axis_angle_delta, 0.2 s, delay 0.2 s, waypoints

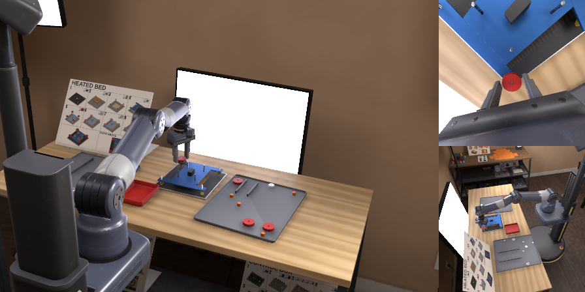R 746 83 50, 0 0 -100, -91 42 0, 47. Base. Camera -967 -744 976, 85 33 -42, 37 -93 3

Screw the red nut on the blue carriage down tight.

position: 0.0 0.0 0.1; rotation: 0.01 0.00 1.00 50.6
base: 0.1 0.0 0.0
